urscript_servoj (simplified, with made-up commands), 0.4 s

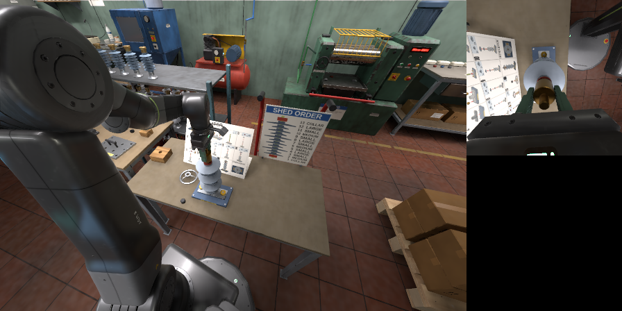R joints 65 25 88 0 67 -78, 185 -435 300, 0 0 -100, -22 98 0, 40. Torso joints 459. Base. Head -62 45. Camera -132 -74 763, 33 -63 -71, -89 -46 0
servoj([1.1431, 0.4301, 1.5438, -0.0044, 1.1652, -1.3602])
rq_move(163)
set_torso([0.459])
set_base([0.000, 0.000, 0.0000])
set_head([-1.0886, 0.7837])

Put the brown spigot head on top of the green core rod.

servoj([1.1431, 0.4405, 1.5545, -0.0029, 1.1458, -1.3607])
rq_move(126)
set_base([0.000, 0.000, -0.0002])
